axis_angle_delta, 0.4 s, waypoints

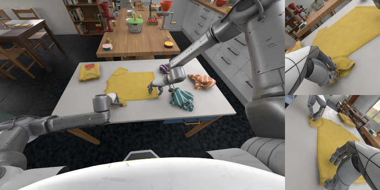R 567 -139 842, 1 0 -100, 50 87 1, 50, tips 13 18 134, 25 84 136, 6 84 136, -11 84 132. L 503 150 818, 1 -1 -100, -100 1 -1, 0, tips 19 -53 131, 27 -62 136, 6 -52 132, -11 -53 132. Base. Camera 129 -5 1411, 60 -5 -80, -9 -100 0

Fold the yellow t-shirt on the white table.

right position: -0.6 0.3 -0.7; rotation: -0.01 0.02 1.00 16.8; gripper: 4.9; thumb: 0.0 0.0 0.0; index: 0.0 0.0 0.0; middle: 0.0 0.0 0.0; ring: 0.0 0.0 0.0
left position: 0.0 0.0 -0.2; rotation: 0.62 0.78 0.09 0.2; thumb: 0.3 -2.6 -1.5; index: -0.6 2.3 -1.1; middle: 0.0 0.4 -0.2; ring: 0.0 0.0 0.0
base: 0.0 0.0 0.0
